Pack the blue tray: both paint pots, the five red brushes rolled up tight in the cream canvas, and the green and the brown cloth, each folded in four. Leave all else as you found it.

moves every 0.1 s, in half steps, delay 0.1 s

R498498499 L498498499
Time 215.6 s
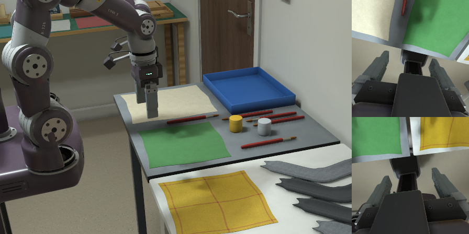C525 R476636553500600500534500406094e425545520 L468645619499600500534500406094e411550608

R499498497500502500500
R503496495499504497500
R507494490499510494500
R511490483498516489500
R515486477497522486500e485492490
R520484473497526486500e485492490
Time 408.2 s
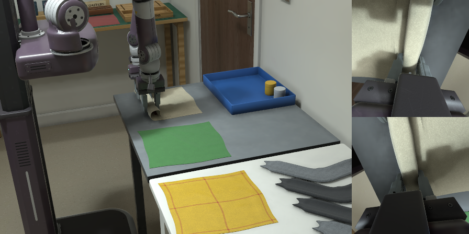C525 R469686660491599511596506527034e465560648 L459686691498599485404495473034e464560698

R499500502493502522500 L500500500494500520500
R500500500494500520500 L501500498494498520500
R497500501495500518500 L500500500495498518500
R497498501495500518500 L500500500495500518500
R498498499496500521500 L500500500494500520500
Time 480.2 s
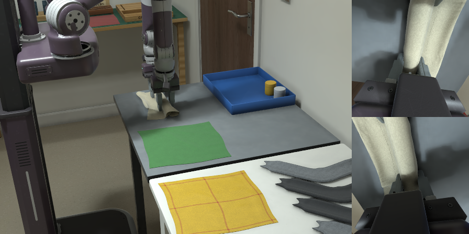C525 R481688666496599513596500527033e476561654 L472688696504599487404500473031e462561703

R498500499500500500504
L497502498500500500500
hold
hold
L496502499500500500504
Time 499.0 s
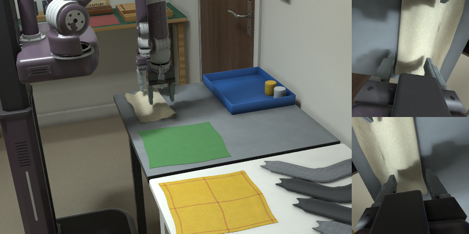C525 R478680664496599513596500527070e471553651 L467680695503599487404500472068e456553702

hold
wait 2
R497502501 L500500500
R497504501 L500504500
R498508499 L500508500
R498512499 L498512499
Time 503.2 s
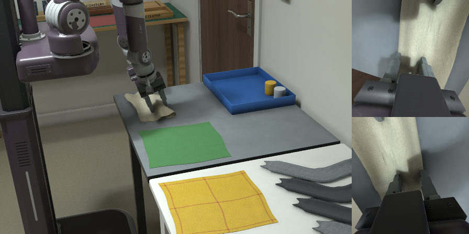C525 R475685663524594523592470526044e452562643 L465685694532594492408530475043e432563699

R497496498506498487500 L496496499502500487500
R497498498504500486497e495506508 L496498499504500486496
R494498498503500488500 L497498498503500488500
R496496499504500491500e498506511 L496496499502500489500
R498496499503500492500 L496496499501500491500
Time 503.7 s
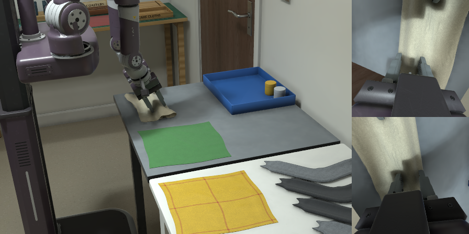C525 R475685663534590527588459525038e451563645 L465685694543590494412541476039e433564698

R498498499502500494500 L498498499502500494500
hold
hold
hold
hold
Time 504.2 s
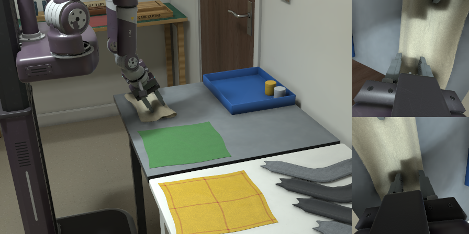C525 R474685663537589528586456525038e451564645 L464685694546589495413544476039e433564697

R502498501499500502506 L500498500499500502505
R504498501499502504520 L503498502499500504519
R508496503499502509500 L508498503497500508500
R509502504496502514504 L508502503497498512504
R511502505494500517500 L511502502496498517500
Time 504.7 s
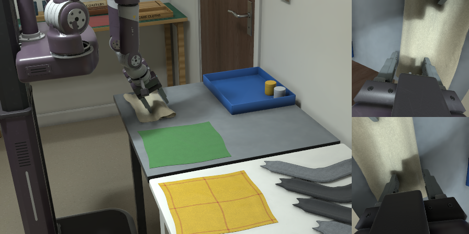C525 R476684663532591526589462525062e453562645 L466684695541591494411538475062e434563699

R508504503494500520504 L509504501495500518504
R504504501494500520500 L504504501496500521500
R503504499495500518500 L502506501496500521500
R503504499495500518500 L502506501497500519500
R503504499492500519500 L502506501495500518500
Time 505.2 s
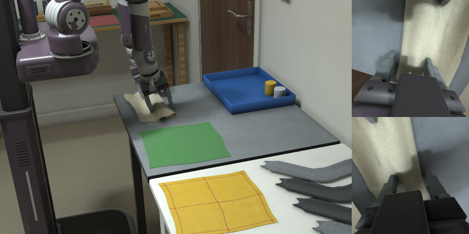C525 R478686664515596522594479526066e459561645 L467686695524597490406521473066e441561701

R501506498492500519500 L502506501495500518500
R500506500492500519503 L500506500494500520503
R498506499495500518500 L498506499497500519500
R498506499495500516500 L497506501497500515500
R497504501498500511500 L498502499498500511500
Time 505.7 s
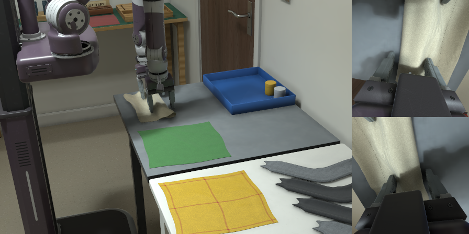C525 R478688664499599515596497527069e472561651 L468687695508599487404504473069e456561702

R497500501498500506500 L498502499498500506500
hold
hold
hold
hold
hold
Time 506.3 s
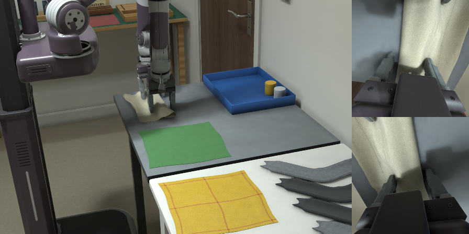C525 R478688664496599515596500527069e475561652 L467688695504599486404500473069e459561703

R498500499 L498500499
hold
R497500501
R499500502500500500496 L500500500500500500496
R500502500
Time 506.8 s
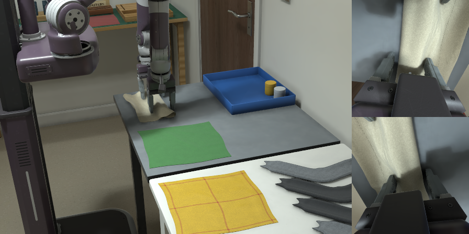C525 R478688664496599515596500527069e475561652 L467688695504599486404500473068e460561703

R500502500500500500496 L503498499498500499496
R503502499 L504498501
R504500501500500500496 L506500502501500498496
R504500501 L504500501
R503500502501500498496 L503500499500500500496
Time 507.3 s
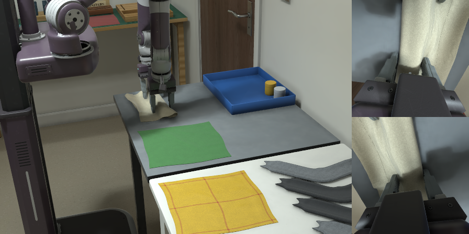C525 R478688664495599514596501527057e476562653 L468688696504599486404500473057e460561703

R503500502 L504500501
R504500501501500498496 L504500501501500498496
R504500501 L503500499
R504500501498500499496 L503500499500500500496
hold
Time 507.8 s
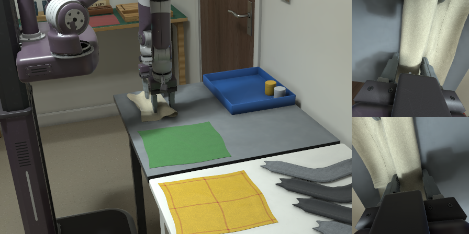C525 R479688664496599515596500527050e476561653 L469688696504599486404500473049e461561703

R503500502500502500496
R502500501 L500500500
L500500500499500497496
hold
hold
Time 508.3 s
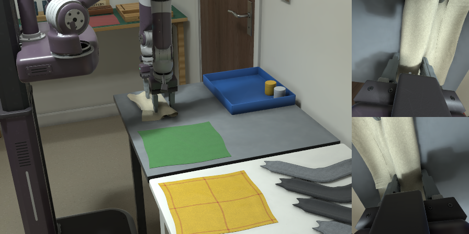C525 R479688664495599515596501527049e477561653 L470688696505599486404500472049e461561703

R504500501 L500500500
hold
L500500500
hold
hold
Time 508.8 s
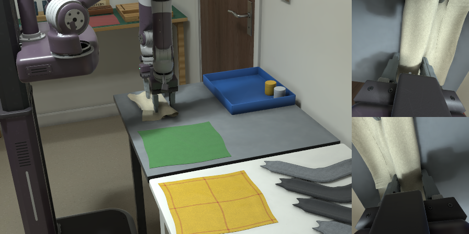C525 R480688664495599515596501527049e477562653 L470688696505599485404501472049e461561703

hold
hold
hold
L498502499
hold
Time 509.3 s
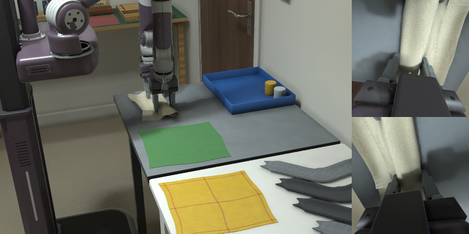C525 R480688664495599515596501527049e477562653 L470688696505599485404501472049e461561703

hold
L498502499500502500500
R502498501499500497505 L498500499500502500505
L498500499499500502500
R503498502500502500500 L502500501499500502500
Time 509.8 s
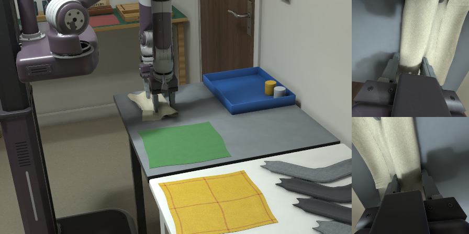C525 R479688664495599514596501528048e476561653 L469688696504599485404500473048e462561704

R503500502499502504500 L502500501498500506500
R503498502499502509500 L503498499497502508500
R503496502498502511500 L501498498496502509500
R502494501498502511500 L498496499495500511500
R501494503501502510500 L498496496494500513500
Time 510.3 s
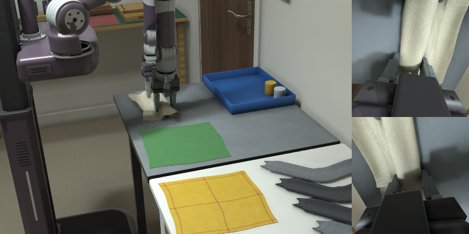C525 R480688665489599513596507527048e480561653 L471687696498599483404493473048e467561705

R499494502500502512500 L497496498494500513500
R501494503497502512505 L497496498495500511500
R502496501497502512500 L498496499497502512505
R502496501497502512496 L503498499497502512505
R501496498497500512500 L502496501497500512500
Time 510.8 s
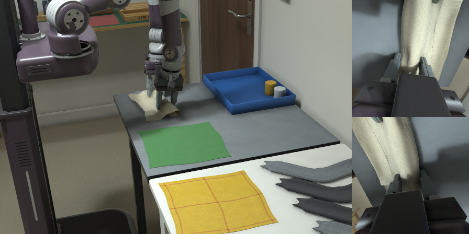C525 R481687665478597511595518526039e482562652 L470686696486597479405481474038e468562707

R501496498497500512497 L499496502497500512497
R500496500497500512496 L502496501497500512500
R500496500496500514497 L502498501497500512497
R500496500496500514497 L500498500496500514500
R502496501497500512500 L500496500496500514500
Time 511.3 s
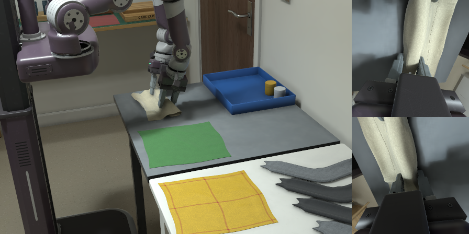C525 R481686665467594508592530526032e483565651 L471686696475594476408469475033e469565708

R502496501497500512497 L502496501497500512497
R500496500497500512500 L500496500497500512500
R500498500497500512500 L500496500497500512497
R500498500497500512500 L500496500497500512500
R502496501497500512497 L500498500497500512500
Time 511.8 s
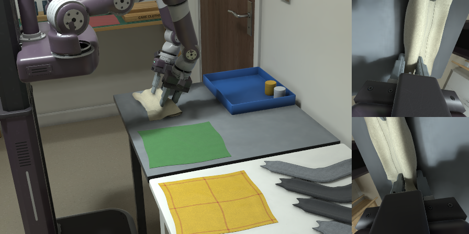C525 R482685665456590505588541524029e485569650 L472685697464589473413458476027e469568710

R500496500497500512509 L501496498497500512500
R500498500497500512500 L501496498497500512500
R500498500497500512497 L500496500497500512500
R500496500497500512500 L500498500497500512500
R500496500497500512500 L500498500497500512500
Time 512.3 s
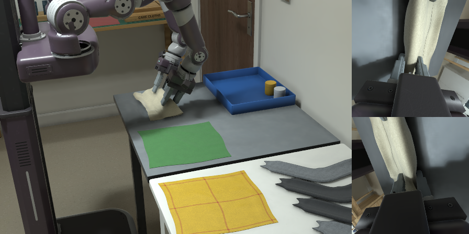C525 R483685665447585502583552523025e486574650 L472685697454584470418447477027e470574710

R498496499498500511500 L498498499498500511500
R498498499497500508500 L498498499497500508500
L498498499
R499498502499500502500 L497498501499500502500
R497498501
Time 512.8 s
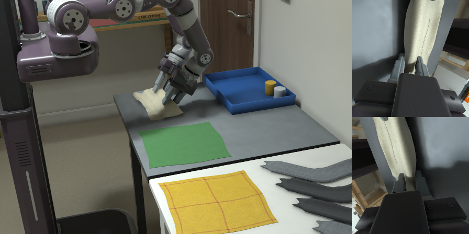C525 R483684665441581500579558522025e486577650 L473685697449580469422441479027e470577711

L498498499
hold
hold
hold
R497498498501500498507 L496496499501500498506
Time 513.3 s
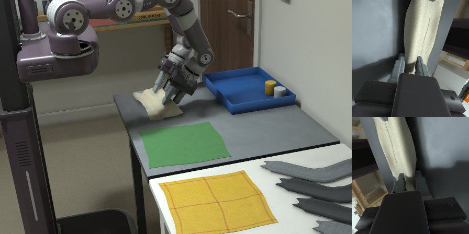C525 R483684665440580500578558521025e486577650 L473684697448580469422441479027e470577711

R492496497503500495519 L494496498502500494517
R488496497504500491500 L491496496502498489500
R489500498504500486505 L492500497505498484508
R491500496505500484500 L489500498505500482500
R491502496506500480507 L492502497506500480506
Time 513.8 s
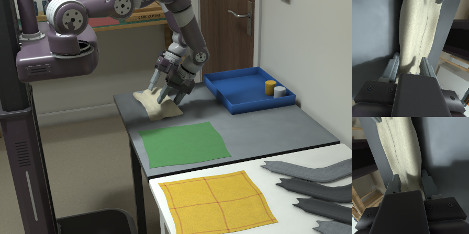C525 R481684665447585502583551523049e485571650 L471684696456585470418448476050e470570710

R491502496506500480500 L491502496507500478500
R492502497507500478504 L492502497505500477505
R492502497506500480500 L492502497504502479500
R492504497504500479503 L492504497506502480503
R492504497504500479500 L492504497507500478500
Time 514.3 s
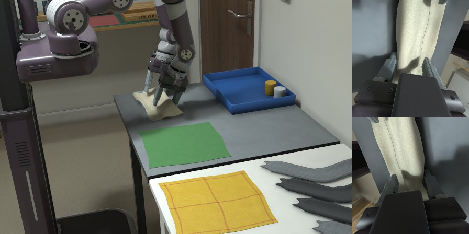C525 R479685664463593508591534525061e483564651 L469685695473593475409466475062e468563708

R494504498505500477500 L492504497507500478500
R494504498505500477500 L494504498507500478500
R494504498504500479500 L496504499507500478500
R497504498504500479500e494498506 L496504499507500478500e479496489
R497502498504500479503 L496504499509500479500
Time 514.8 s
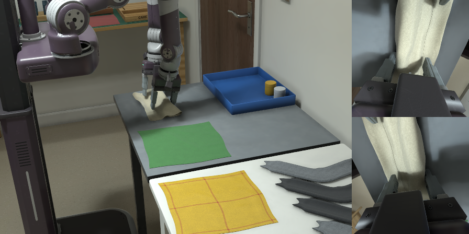C525 R478686664482598512595514526062e480560653 L468686695491598481405486473062e466560705

R497502498504500479500 L496502499508500481500
R497502498503500481500 L491502499505500484500
R499502497503500485500 L490502501503500488500
R500502500501500491497
R500500500 L494502498501500498500
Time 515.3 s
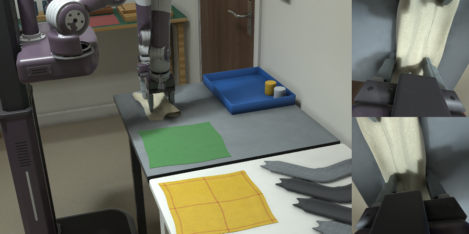C525 R478687664498599515596498527063e478560656 L468687695506599486404502473062e455561703

hold
hold
L497498501
hold
R498498499500500500503
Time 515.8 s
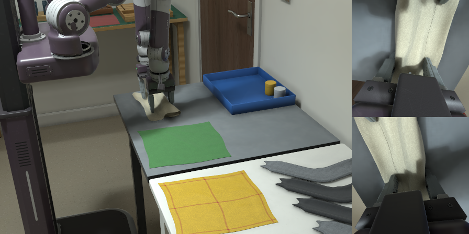C525 R478687664499599515596497527062e478560656 L467687695506599487404502472062e454561702

R498500499
hold
R497498501501500498497
R497498501
Re485500486
